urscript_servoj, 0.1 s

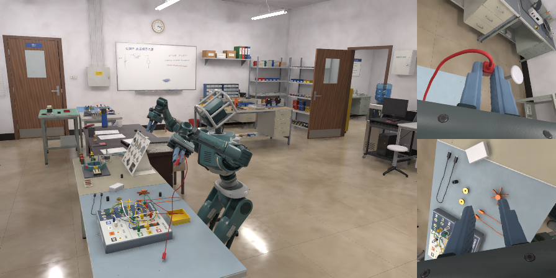R joints 114 69 -63 113 -80 113 106, 387 -328 401, 44 0 -90, -78 -50 -38, 30. L joints 132 66 -104 90 -137 96 -77, 509 566 461, 46 77 -43, 82 -18 55, 12. Torso joints 353. Base. Camera 925 1720 846, -42 -88 -23, -90 43 2
servoj([1.9813, 1.1986, -1.0915, 1.9662, -1.4029, 1.9800, 1.8421]) # right
rq_move(186) # right
servoj([2.3109, 1.1486, -1.8232, 1.5637, -2.3909, 1.6736, -1.3368]) # left
rq_move(228) # left
set_torso([0.353])
set_base([0.000, 0.000, 0.0000])

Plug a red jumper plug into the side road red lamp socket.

servoj([2.3036, 1.1369, -1.8803, 1.7098, -2.3411, 1.7122, -1.3313]) # left
rq_move(255) # left
set_base([0.000, 0.000, -0.0003])
